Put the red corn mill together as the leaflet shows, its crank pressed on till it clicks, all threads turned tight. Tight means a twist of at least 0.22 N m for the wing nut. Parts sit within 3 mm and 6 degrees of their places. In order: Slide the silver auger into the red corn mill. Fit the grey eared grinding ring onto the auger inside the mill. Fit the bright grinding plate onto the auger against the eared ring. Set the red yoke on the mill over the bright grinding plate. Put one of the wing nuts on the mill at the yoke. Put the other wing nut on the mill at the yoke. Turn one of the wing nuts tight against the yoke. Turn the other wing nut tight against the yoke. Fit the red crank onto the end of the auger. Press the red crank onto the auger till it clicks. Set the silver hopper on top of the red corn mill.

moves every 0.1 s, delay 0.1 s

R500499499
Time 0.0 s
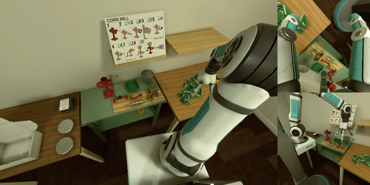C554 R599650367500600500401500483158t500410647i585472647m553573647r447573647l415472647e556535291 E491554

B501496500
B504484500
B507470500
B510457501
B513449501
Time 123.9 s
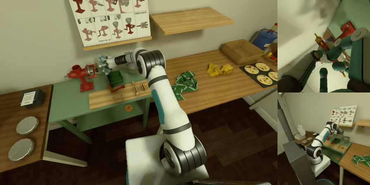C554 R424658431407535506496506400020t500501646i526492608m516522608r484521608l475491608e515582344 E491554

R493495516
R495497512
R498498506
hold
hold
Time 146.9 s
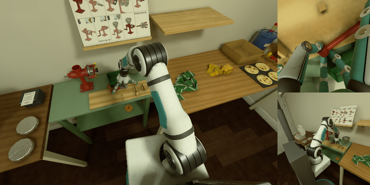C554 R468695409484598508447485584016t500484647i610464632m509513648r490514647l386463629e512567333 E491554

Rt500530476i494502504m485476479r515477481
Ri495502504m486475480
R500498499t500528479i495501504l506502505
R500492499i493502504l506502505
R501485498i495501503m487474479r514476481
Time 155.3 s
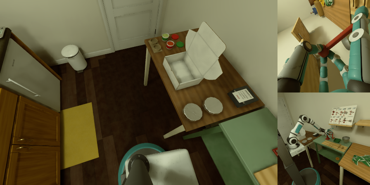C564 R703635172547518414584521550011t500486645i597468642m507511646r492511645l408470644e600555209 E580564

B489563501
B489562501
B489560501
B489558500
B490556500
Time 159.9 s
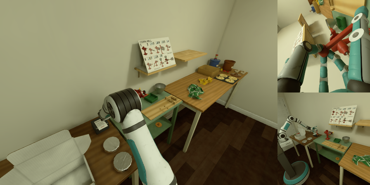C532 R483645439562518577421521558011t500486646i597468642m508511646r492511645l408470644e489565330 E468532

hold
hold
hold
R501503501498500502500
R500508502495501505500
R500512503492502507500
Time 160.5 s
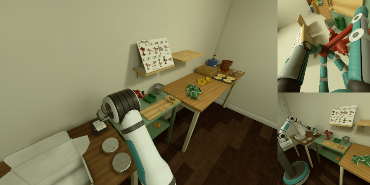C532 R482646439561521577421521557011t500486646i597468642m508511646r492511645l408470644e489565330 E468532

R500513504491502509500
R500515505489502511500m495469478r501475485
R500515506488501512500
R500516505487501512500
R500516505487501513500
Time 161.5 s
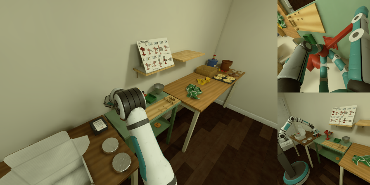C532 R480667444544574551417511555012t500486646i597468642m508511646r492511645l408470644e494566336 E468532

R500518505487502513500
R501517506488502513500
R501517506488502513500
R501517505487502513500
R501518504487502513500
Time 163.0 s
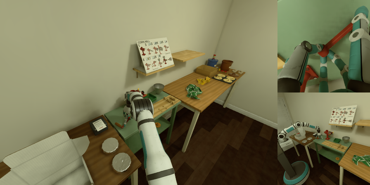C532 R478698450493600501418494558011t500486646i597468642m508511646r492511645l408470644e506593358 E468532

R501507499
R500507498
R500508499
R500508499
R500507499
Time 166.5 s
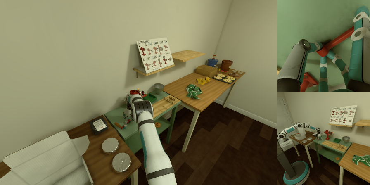C532 R478705450490600500419492558017t500481647i598468642m508512645r490512645l408470644e506598360 E468532

Rt500496500i512496491m504505501l487496492
Rt500499500l488496491
Rt500501501i508498493l490497492
Ri504499497l495498495
R498500495500501498500i504499496
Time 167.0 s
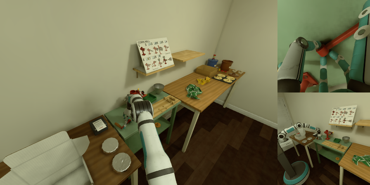C532 R478705450491600500419492558030t500477646i608465634m514518646r486518646l393465634e506598360 E468532

R495501491500502496500i503499497l496499496
R493500488500503495500l494498494
R493498487500503495500
R493496488500502496500
R494496490499502497500l496499496
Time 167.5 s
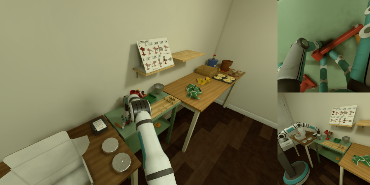C532 R476705445497600500421498561029t500477647i612464630m514518646r486518646l391464632e503595358 E468532

R497497494
R499498498500500500500
R501499499r500501501
R501499499
hold
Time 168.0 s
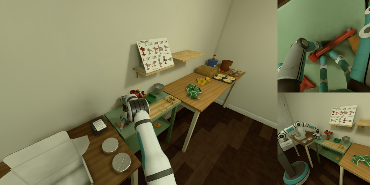C532 R474704443500600499421500562030t500477647i612464630m514518646r486518647l390464632e501593357 E468532

R500500499
R499500498501499501500
R499500498
R500500498501499500500
R500501498501499500500
hold
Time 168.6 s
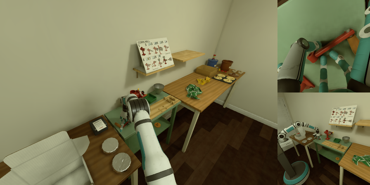C532 R473705443499600501421499561030t500477647i612464630m514518646r486519647l390464632e501592357 E468532

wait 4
R500499499
hold
hold
hold
Rt500504500m498499501r503497500l497499497
Rt500506500m497497501r504495500
hold
Rt500506500m497495500r504495500
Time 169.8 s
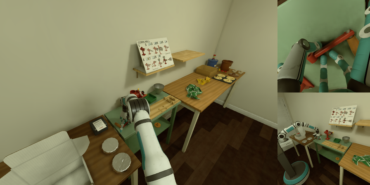C532 R473705442499600501420499560025t500480647i612464630m513518647r488517647l390464632e501592357 E468532

Rt500506499m496495499r504495499
Rt500506499m496495499r504495499
Rt500500499m496495499r504495499
Rt500498500m497496500r500499500
Rm497496500
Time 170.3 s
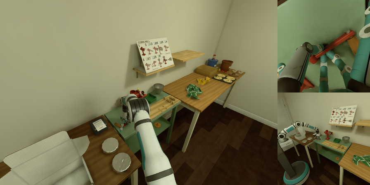C532 R473705442499600501420499560011t500487647i612464630m508511647r493511647l390464632e501592357 E468532

Rm497496500
Rm496495500
Rt500506497m497495497r504495497
Rt500518489i496501504m491487489r511486490l500500499
Rt500529479i494502505m485480479r517478481l503501502
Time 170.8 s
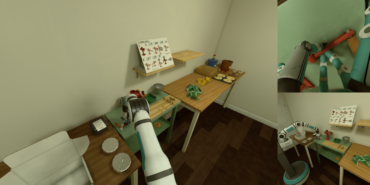C532 R473705442499600501420499560009t500484647i612464630m505508648r492510647l390464632e501592357 E468532

Rt500530476m483477477r517478479l505502504
Rt500529477i494502505l505501504
R501497499t500528478i494502505r516478480l503501502
R501494499i494502505l501500501
R500491499i494502504
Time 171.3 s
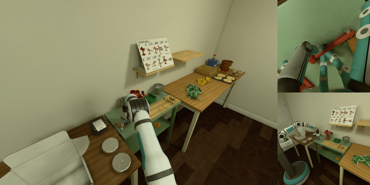C532 R473705442499600501420499560004t500488645i605466636m505507646r494508645l399467639e501592357 E468532

R500489499i496501503l503501502
R501488499i497501502l502501501
R501488499t500527479i497501502r516478479
R501490499i499500500l502501501
Ri499500500l504501502
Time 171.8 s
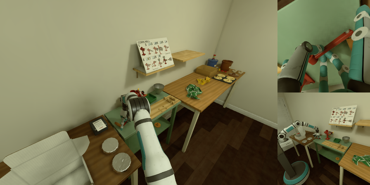C532 R473700442499600501420499560004t500488645i598468641m505507646r494508645l402468641e501589355 E468532

Ri499500501l505501503
Ri496501502l504501502
Ri497501502l504501502
R500495500i500500499r516477479
R500487500501499501500i499500500l503501501
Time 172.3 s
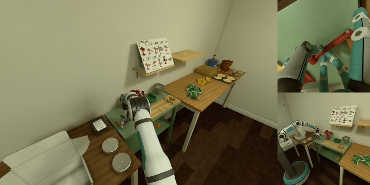C532 R473699442499600501420499560004t500488645i594469643m505507646r494508645l407470644e501588355 E468532

R500482500503498501500
R499483502507496501500i496502502l502501501
R498487504510493501500
R498490504513492501500
R498491505515491501500t500527480i497501501l501500500
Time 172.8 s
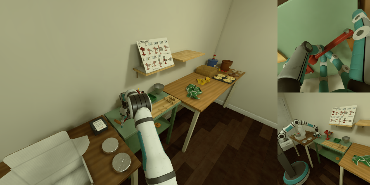C532 R472692444498599511417492555004t500488645i592470644m505507646r494508645l410471645e502581351 E468532

R497491505515491501500
R497491505515491501500
R497491505516490501500
R497492505516490501500
R497492505515490501500
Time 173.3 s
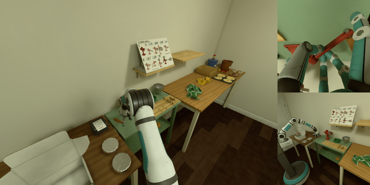C532 R470687448492592538409478534004t500488645i589471645m505507646r494508645l411471645e503572345 E468532

R497492505515490501500
R497493506515491501500
R497493506515491501500
R497493506515490501500r516476478
R496493506516490500500
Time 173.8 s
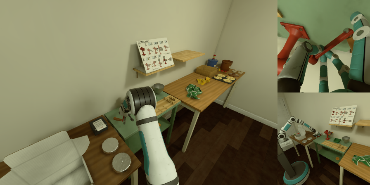C532 R468684452481577560405470509004t500488645i589471645m505507646r494508645l411471645e505568342 E468532

R495494506516491500500
R496494507516492500500
R496494508516491500500
R495495508516491500500
R495496509515491501500
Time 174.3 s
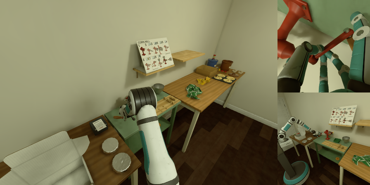C532 R465680457469556576406472483004t500488645i589471645m505507646r494508645l411471645e505569344 E468532

R496496510515490501500
R496496511516490501500
R496497511516490501500
R496497511515490501500
R496498512515490501500t501526481r516476477
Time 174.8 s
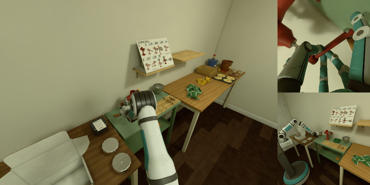C532 R461678464454532583411480458004t500488645i589471645m505507646r494508645l411471645e507578350 E468532

R497498512515490501500
R498499511514491501500
R498498510512492502500
R499499508510492501500
R500499506509493501500
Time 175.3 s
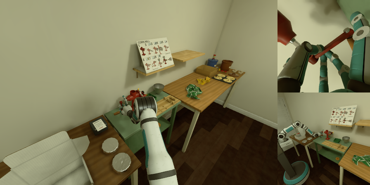C532 R459677470439510578421492439004t500488645i589471645m505507646r494508645l411471645e510591358 E468532

R500499505507495501500
R500499504505497500500
R500498502504498500500
hold
hold
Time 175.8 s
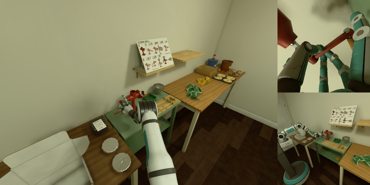C532 R458677473432500573427499432004t500488645i589471645m505507646r494508645l411471645e512599362 E468532

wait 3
Rt501526481r516475476
R500498500
hold
R500498499
hold
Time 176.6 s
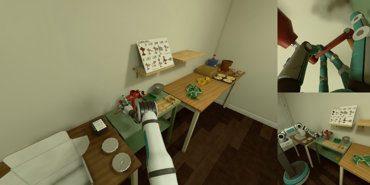C532 R458677473432500573427499432004t500488645i589471645m505507646r494508645l411471645e512599362 E468532

hold
R502499500500499502500
R505500501500499504500
R507501502500500504500t501526482m482478478
R506500502500500504500t501526482
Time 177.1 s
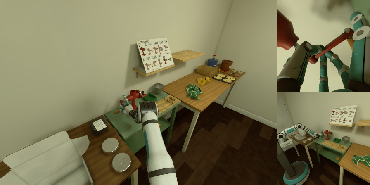C532 R459677474431497573428497431004t500488645i589471645m505507646r494508645l411471645e513600363 E468532

R506499502500499504500t501526482
R505500501500500504500t501526481
R504500500
R501498500500500501500t501526481r515475476
Rt501526481
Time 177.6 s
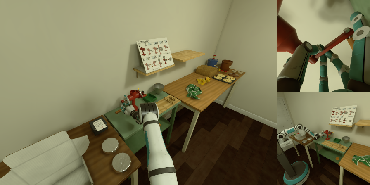C532 R462677475431494573428492431004t500487645i589471645m505507646r494507645l411471645e514603364 E468532

Rt501526481
Rt501526481
R500499499501501501500t501526481
R501499500502502502500t501526481
R500499501502503503500t501526481
R501499501502503502500t501526481
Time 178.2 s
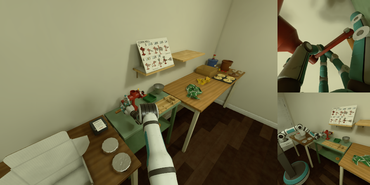C532 R462677475432492573427492432004t500487645i589471645m505507646r494507645l411471645e513604364 E468532

R501499500t501526481
R502498500501500501500t501526481
R502498500t502526481
R502499500t502526481
R502498501t502526481r515474476
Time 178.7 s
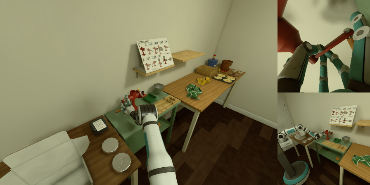C532 R462677476434489575426492433004t500487645i589471645m505507646r494507645l411471645e513606364 E468532

R502498501t502526481
R503498501t502526481
R504499502t502526481
R504499502t502526481
R504498502t502526481
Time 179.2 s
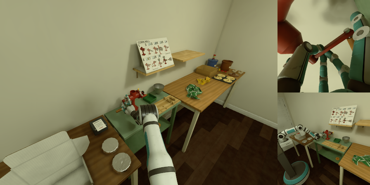C532 R463677477434489575426492433004t500487645i589471645m505507646r494507645l411471645e514607365 E468532

R504498502t502526481
R504499502t502526481
R504499502t502526481
R504499502t502526481
R503498501t502526481
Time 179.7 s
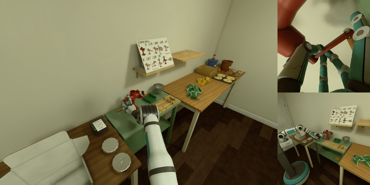C532 R465677479434489575426492433004t500487646i589471645m505507646r494507645l411471645e515608365 E468532

Rt502526481
Rt502526481
Rt502526481
R500499499t501520487m486483485r512479483
Rt500507496m495494496r504492495
Rt500499500m500501500r500501500
hold
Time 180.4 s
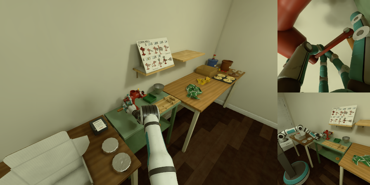C532 R466677479435489575426492434005t500487646i589471645m506507646r494508645l411471645e515608365 E468532

Rt500500499m500501499r499500499
Rt500500499r499500499
Rt500498499m501502499r498501499
Rt500493500i508497496m504507500r495506500l492498496
Rt500489500i516495491m506510500r493509501l487496493
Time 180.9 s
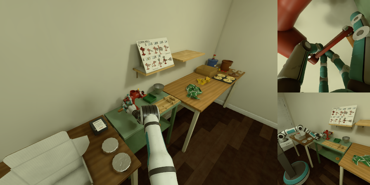C532 R466677480434489575426492433010t500484646i589471645m507508646r493510645l411471645e515608365 E468532

Rt500491501i516495491m506509501l487496492
Rt500496501i514495490r497505501l487496491
Rt500501501i510497492l489496492
R501498498t500503500i505498496
R505497494t500502500i506498494l494498495
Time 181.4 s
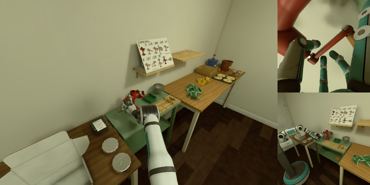C532 R466677480434489575426492433031t500474647i607465634m514518647r486518646l394465635e515608365 E468532

R509496489500501500500i504499496l497499497
R510495485499504500500
R507494485499507500500
R501495488499511500500
R496496492499515500500
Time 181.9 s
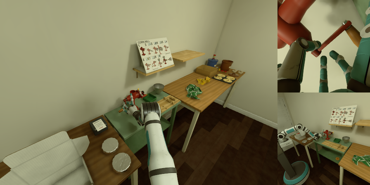C532 R470676474439490578422491438030t500476647i613464629m514519647r486518646l388463629e516601363 E468532

R493496494499516500500
R493496495498517500500
R494497496498518499500
R494496496498518499500
R494496497498518500500
